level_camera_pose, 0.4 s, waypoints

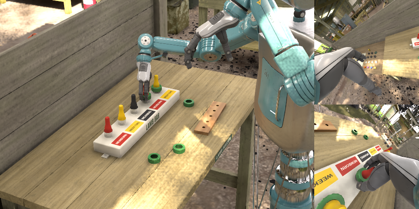R -73 1006 1907, 0 100 0, -18 0 -98, 52, tips 16 13 124, 24 80 125, 6 80 125. L 127 557 1248, 0 100 0, 97 0 24, 96, tips 15 12 123, 21 -106 124, 4 -106 125. Base. Camera 1087, -1 48 87, 100 2 0
R482752727500600500482500402052t500500500i500500500m500500500 L532639562500600500597500524096t500500500i500500500m500500500 B500500500

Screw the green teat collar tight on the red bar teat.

R482752727500600500481500402046t500505500i499495500m500495500
